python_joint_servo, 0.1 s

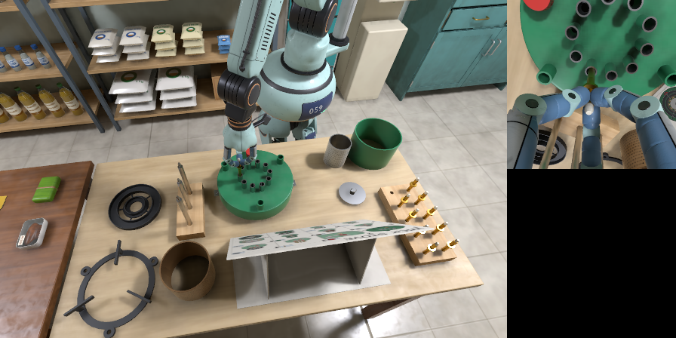R joints 60 32 116 3 29 -39, 210 -398 162, -3 -4 -100, 92 -39 -1, 3, tips 0 -10 145, 6 3 145, -10 6 146. Torso joints 317. Base. Camera 654 -610 766, -52 30 -80, 52 86 -1
arm.servo_j([1.047, 0.560, 2.019, 0.048, 0.503, -0.686])
arm.gripper.move(0.003)
arm.move_thumb(0.000, -0.010, 0.145)
arm.move_index(0.006, 0.003, 0.145)
arm.move_middle(-0.010, 0.006, 0.146)
torso.move(0.317)
base.move(0.000, 0.000, 0.000)

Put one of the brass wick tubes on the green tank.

arm.servo_j([1.046, 0.571, 2.019, 0.049, 0.491, -0.687])
arm.gripper.move(0.001)
arm.move_thumb(0.000, 0.003, 0.138)
arm.move_index(-0.010, -0.006, 0.134)
arm.move_middle(0.009, -0.005, 0.133)
